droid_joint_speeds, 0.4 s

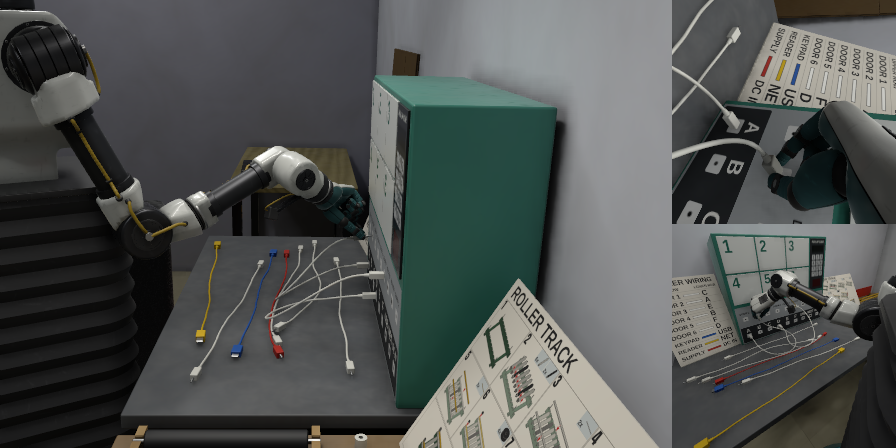R joints 18 2 97 14 -61 -71, 599 -240 962, 58 -40 -71, 57 82 1, 1, tips 14 37 125, 15 61 126, 7 44 66, -10 42 59, -22 40 53. Torso joints 432. Base. Camera -155 -1389 1386, 50 82 -28, 86 -51 2

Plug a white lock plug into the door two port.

[-0.01, -0.02, 0.02, -0.02, -0.03, 0.00, 1.00, 0.002, -0.003, 0.000, 0.000, 0.000, 0.000, 0.000, 0.000, 0.002, 0.000, 0.000, 0.004, 0.000, -0.001, 0.004, 0.000, 0.000, 0.000, 0.000]
